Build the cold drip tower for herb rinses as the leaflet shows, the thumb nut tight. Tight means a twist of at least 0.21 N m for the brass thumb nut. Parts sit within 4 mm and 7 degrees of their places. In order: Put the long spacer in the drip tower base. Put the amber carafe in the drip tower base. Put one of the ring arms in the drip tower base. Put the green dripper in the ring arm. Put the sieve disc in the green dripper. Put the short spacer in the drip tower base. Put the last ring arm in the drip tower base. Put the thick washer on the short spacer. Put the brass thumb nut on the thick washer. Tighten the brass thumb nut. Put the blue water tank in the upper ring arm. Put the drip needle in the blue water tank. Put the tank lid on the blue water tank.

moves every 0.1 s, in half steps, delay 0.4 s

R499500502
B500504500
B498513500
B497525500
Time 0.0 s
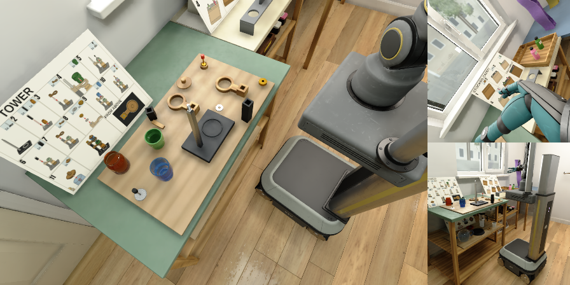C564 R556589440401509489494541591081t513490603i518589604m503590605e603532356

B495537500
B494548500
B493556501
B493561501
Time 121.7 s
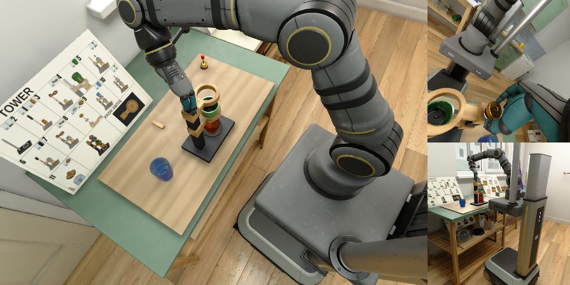C564 R476614332499600500563500423024t512514604i512565605m505536562e529559322

R501498503500502500500t500502500i500498500
R501498503500504500500t500507500i500492500
R501498503500510500500t500501500i500498500
R502500501500516500500t501506499i501495499m500500499
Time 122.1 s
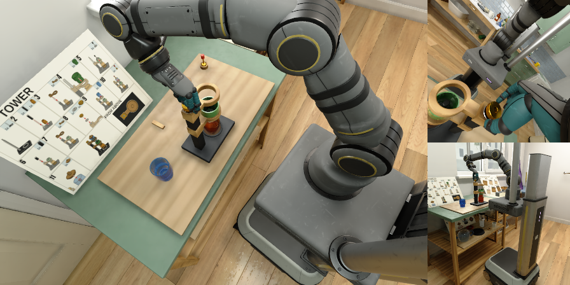C564 R476614332500600500574500432024t512514604i512565605m505536562e528560321

R502500501500526500500t500502500i500497500m500501500
R502498501500540500500t500503500i500496500
R502498501500572500500t500500501i500500501
R499500502500602500500t501505499i501496499m500500499
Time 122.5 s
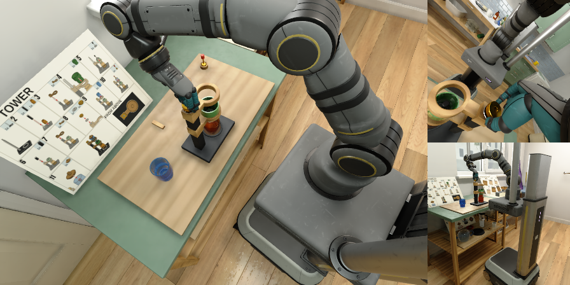C564 R476614333500600500570500429018t512518604i513561605m505536562e528560322

R501500503500624500500t501510498i501491498m500500497
R501498503500632500500t501511497i501489497
R502498501499634502500t502512497i501488497m500500497
R502498501499636502500m500500497
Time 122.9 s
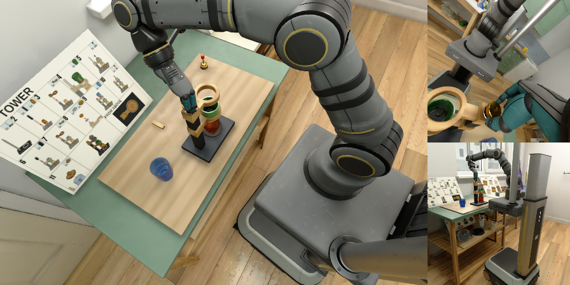C564 R476614332500600500540500408017t512519605i513559606m505537562e533557322

R502498501499636502500
R501498503499636502500m500500497
R502498501500634500500
R502498501500634500500
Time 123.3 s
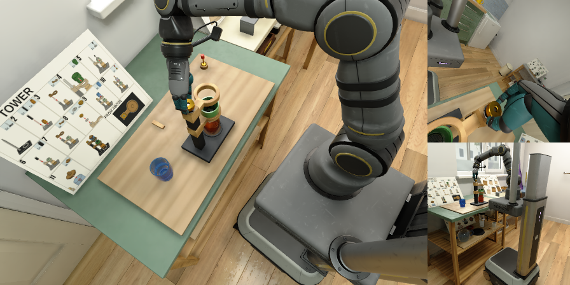C564 R476614332500600501464501407014t511520604i513557605m505537558e546548316

R502498501502632501500m500500498
R500496500501630503500
R500496500501624503500e537502432
R500496500502618504500t503511498m500501498
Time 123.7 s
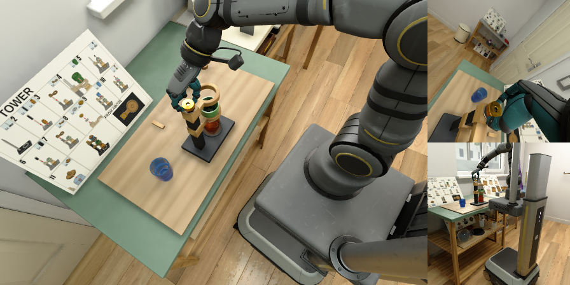C564 R476614333501600500408501462014t511520604i513558605m506537556e560543304

R500498500502616501500
R498498499502616501500e467514425
R499498502503622499500
R499498502503628499500e426524436
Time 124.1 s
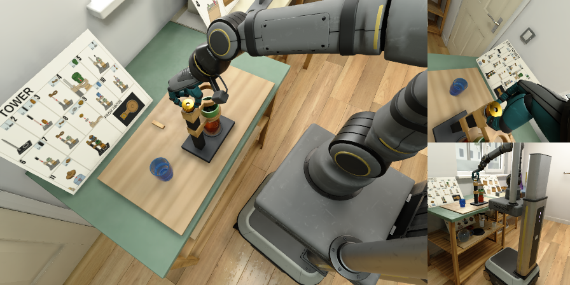C564 R477614333501600499406501535014t511521604i513558605m506537554e568543293

R499496502503632499500
R499496502503634499500
R499498502503634499500
R499500502501634498500
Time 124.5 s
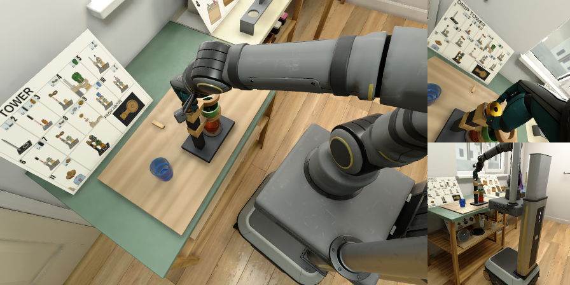C564 R477614333500600498451501587015t512521604i513558605m506538553e561546281

R499502502499634497500
R499502502499634497500
R500500500499618497500e396562536
R500500500498576499500t504512497
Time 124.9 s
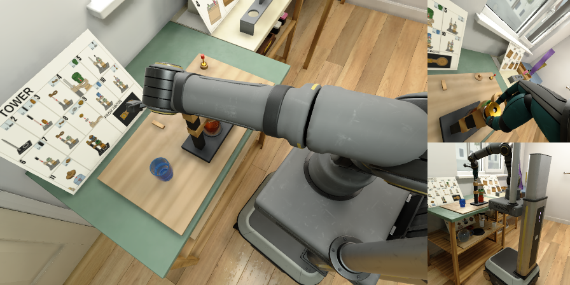C564 R477614333499600500528500596015t512520604i513557605m506538553e542555272

R500500500498536499500
hold
R499498502
Rt503510498i501490498
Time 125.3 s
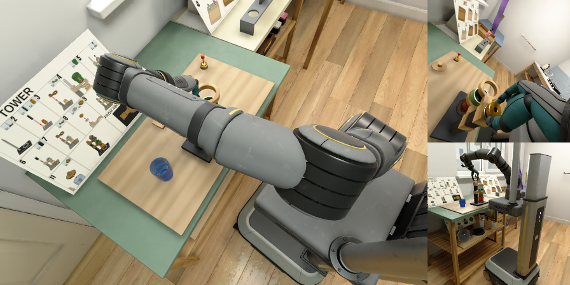C564 R476614333500600501583500556015t511521604i513558605m506538553e524565275

Rt502506499i501494499
Rt502505499
Rt501502500i501497500
R501500503500496500500t500499500i500499500
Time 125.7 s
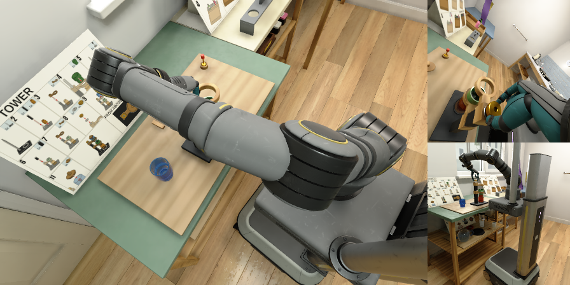C564 R476614332500600500585500552015t513521604i513558605m506538553e522566276

R501500503500484500500i500501500
R501500503500468500500t500498500i500501500
R501498503500436500500t500498500i500502500
R501498503500404500500t500495500i500504500e585442480
R502498501500380500500m500499504
R502498501500368500500m500500505
